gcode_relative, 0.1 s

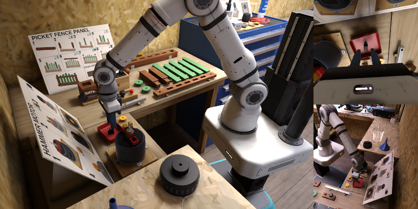R 573 -127 59, 0 0 -100, 19 -98 0, 30. Camera 636 533 614, -29 -76 -58, -94 34 2

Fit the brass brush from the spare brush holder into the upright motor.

G91 G1 X-7.0 Y-1.0 Z3.4 A0.0 B0.0 C9.1 S29.8
